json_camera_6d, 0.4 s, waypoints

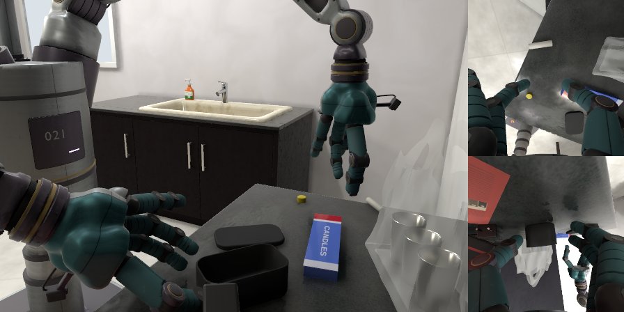R -64 188 606, 75 45 48, -33 -38 86, 115, tips 0 -73 232, 37 70 234, 0 70 234, -37 164 206. L 276 49 923, 5 95 29, 3 29 -96, 80, tips 0 55 232, 37 -162 209, 0 -53 235, -37 -162 209. Camera 1228, 0 -96 -29
{"right": {"position": [-0.064, 0.188, 0.606], "rotation": [-0.575, 0.807, 0.136, -0.328, -0.380, 0.865], "gripper": 0.115, "thumb": [0.000, -0.073, 0.232], "index": [0.037, 0.070, 0.234], "middle": [0.000, 0.070, 0.234], "ring": [-0.037, 0.164, 0.206]}, "left": {"position": [0.276, 0.049, 0.923], "rotation": [0.998, -0.055, 0.019, 0.034, 0.294, -0.955], "gripper": 0.080, "thumb": [0.000, 0.055, 0.232], "index": [0.037, -0.162, 0.209], "middle": [0.000, -0.053, 0.235], "ring": [-0.037, -0.162, 0.209]}}

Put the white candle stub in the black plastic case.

{"right": {"position": [-0.037, 0.189, 0.619], "rotation": [-0.576, 0.806, 0.136, -0.322, -0.377, 0.868], "gripper": 0.112, "thumb": [0.000, -0.071, 0.232], "index": [0.037, 0.067, 0.234], "middle": [0.000, 0.067, 0.234], "ring": [-0.037, 0.165, 0.207]}, "left": {"position": [0.324, 0.057, 0.940], "rotation": [0.980, -0.169, 0.105, 0.151, 0.291, -0.945], "gripper": 0.090, "thumb": [0.000, 0.061, 0.232], "index": [0.037, -0.165, 0.206], "middle": [0.000, -0.058, 0.235], "ring": [-0.037, -0.165, 0.206]}}
